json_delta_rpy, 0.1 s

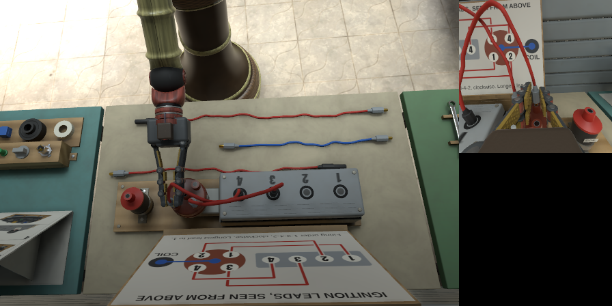R 856 -257 175, 93 -27 -25, -28 -96 -1, 18. Camera 1055 -133 882, -34 4 -94, 31 95 -7

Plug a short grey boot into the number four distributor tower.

{"arm": {"position": {"x": -0.6, "y": 0.4, "z": -4.1}, "grip": 0.00}}
